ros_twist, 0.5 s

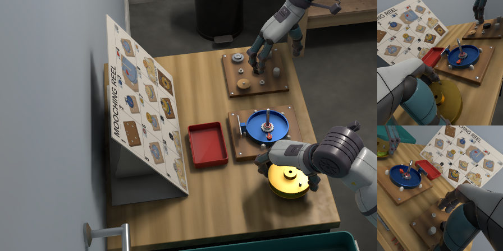R 622 150 79, 0 0 -100, 73 68 0, 99, tips 21 -2 153, 33 117 155, 9 119 154. L 511 511 48, -3 -12 -99, -97 23 0, 96, tips 21 3 154, 30 -116 155, 6 -110 154. Camera 399 1415 1311, 24 -60 -76, -95 -30 -6

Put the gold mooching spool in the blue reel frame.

right_twist: {linear: {x: 0.000, y: 0.000, z: 0.000}, angular: {x: -0.01, y: 0.00, z: 0.00}}
right_gripper: {position: 0.061}
right_thumb: {thumb_x: 0.000, thumb_y: 0.034, thumb_z: 0.000}
right_index: {index_x: 0.000, index_y: -0.034, index_z: 0.000}
right_middle: {middle_x: 0.000, middle_y: -0.035, middle_z: 0.000}
left_twist: {linear: {x: 0.077, y: -0.125, z: 0.144}, angular: {x: 0.01, y: 0.00, z: -0.59}}
left_gripper: {position: 0.082}
left_thumb: {thumb_x: 0.000, thumb_y: 0.000, thumb_z: 0.000}
left_index: {index_x: 0.000, index_y: 0.000, index_z: 0.000}
left_middle: {middle_x: 0.000, middle_y: 0.000, middle_z: 0.000}
